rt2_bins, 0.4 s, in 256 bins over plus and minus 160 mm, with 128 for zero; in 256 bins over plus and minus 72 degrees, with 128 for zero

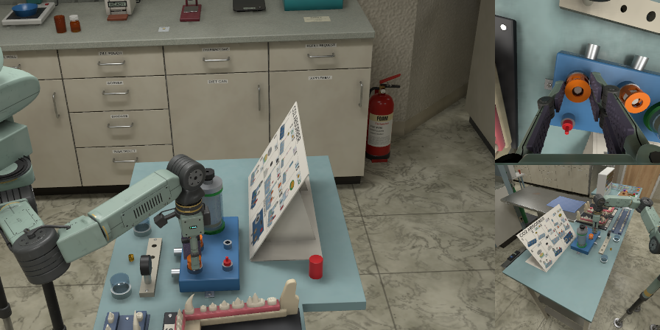R 675 138 79, 0 0 -100, -68 73 0, 36. Base. Camera 1444 -910 1090, -43 75 -50, 87 49 -3

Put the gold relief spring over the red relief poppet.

0 128 128 133 128 128 128 161 128 128 128
